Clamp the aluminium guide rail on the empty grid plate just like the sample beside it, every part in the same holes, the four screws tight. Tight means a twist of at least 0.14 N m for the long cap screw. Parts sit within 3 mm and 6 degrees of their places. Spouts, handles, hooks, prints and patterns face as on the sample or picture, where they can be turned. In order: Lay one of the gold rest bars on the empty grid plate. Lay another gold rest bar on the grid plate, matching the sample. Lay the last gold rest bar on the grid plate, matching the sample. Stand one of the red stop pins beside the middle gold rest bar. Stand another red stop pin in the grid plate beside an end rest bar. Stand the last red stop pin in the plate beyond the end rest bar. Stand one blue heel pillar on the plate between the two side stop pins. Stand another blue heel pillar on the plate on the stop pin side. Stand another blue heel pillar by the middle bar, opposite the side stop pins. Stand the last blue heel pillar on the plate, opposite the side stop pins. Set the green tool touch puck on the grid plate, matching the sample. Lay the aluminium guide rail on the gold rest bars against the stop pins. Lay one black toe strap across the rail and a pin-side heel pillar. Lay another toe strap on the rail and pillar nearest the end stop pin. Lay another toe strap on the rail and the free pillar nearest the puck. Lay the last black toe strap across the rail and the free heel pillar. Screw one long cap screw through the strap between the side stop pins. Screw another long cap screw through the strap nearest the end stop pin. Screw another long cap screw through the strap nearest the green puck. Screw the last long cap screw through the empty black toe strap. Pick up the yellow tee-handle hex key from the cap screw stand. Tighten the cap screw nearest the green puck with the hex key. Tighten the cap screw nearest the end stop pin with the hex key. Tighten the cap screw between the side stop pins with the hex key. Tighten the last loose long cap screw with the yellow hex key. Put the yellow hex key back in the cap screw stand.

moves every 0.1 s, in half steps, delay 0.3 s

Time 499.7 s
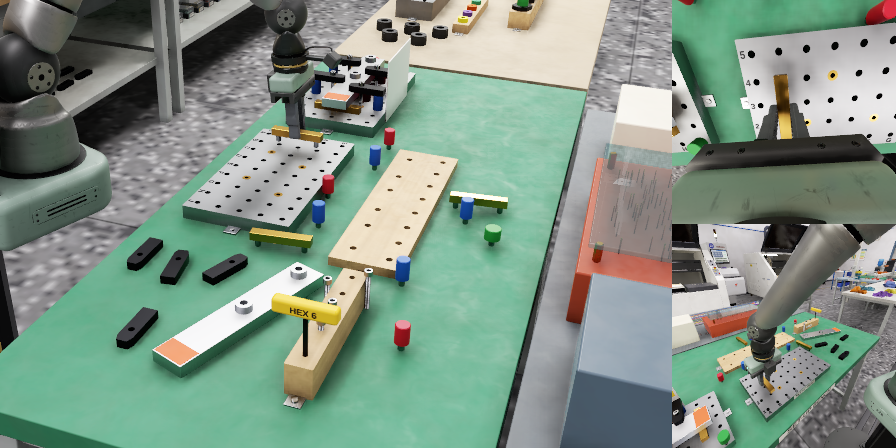C529 R489664629510599497468500405017e419542627

R502508500
R502514500
R500516500
R500518498
R500518500
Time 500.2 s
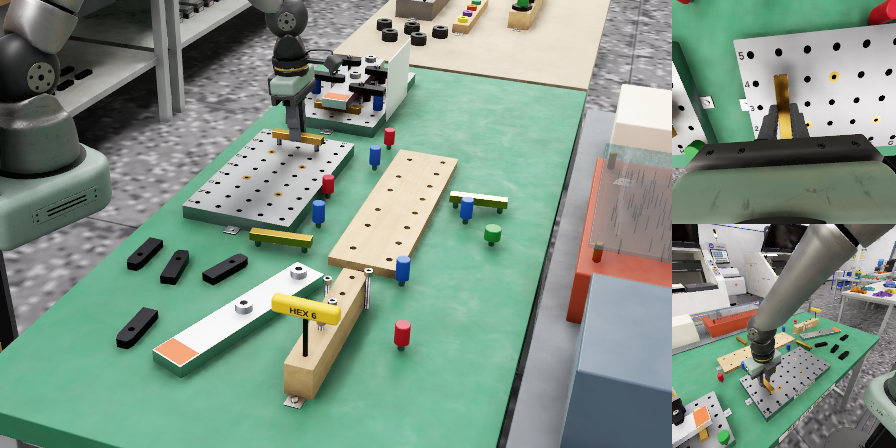C529 R489665630510599497468500405017e420542627

R500514500500500502500
hold
R500504498500500500500
hold
hold
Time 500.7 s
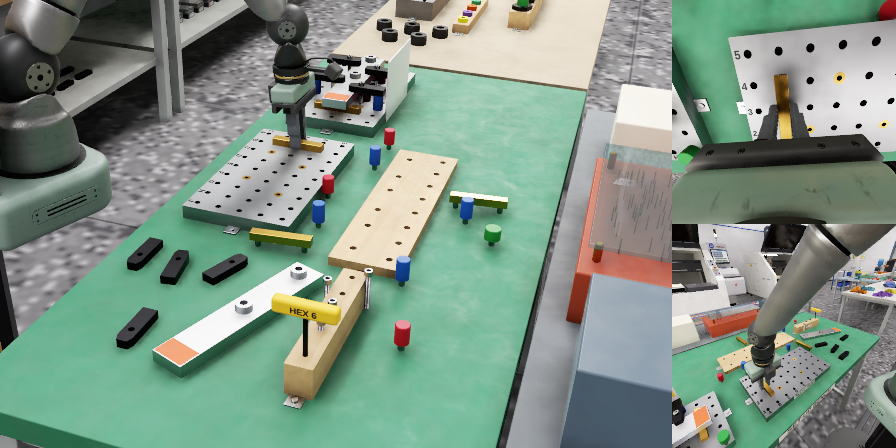C529 R489668630509600497468500405017e422544628

R500504500500500500514
hold
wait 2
R500498500
R500484500
R502468498
